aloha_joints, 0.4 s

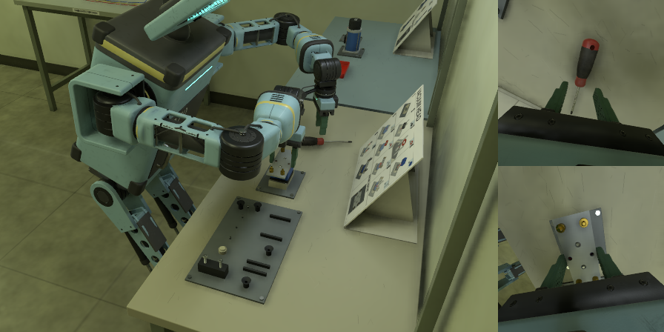R joints 109 9 -92 102 86 -86 3, 397 40 81, -1 4 -100, 100 0 -1, 56. L joints 110 60 -95 113 86 -84 -101, 454 299 70, 0 0 -100, -44 90 0, 48. Torso joints 439. Base. Camera 694 -1068 856, -28 77 -57, 94 35 1
[1.921, 1.045, -1.653, 1.964, 1.499, -1.462, -1.766, 0.44, 1.898, 0.163, -1.600, 1.785, 1.502, -1.508, 0.050, 0.51, 0.439, 0.000, 0.000, 0.000]

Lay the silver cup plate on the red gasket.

[1.921, 1.045, -1.653, 1.964, 1.499, -1.462, -1.765, 0.44, 1.897, 0.161, -1.605, 1.784, 1.499, -1.511, 0.052, 0.64, 0.439, 0.000, 0.000, 0.000]
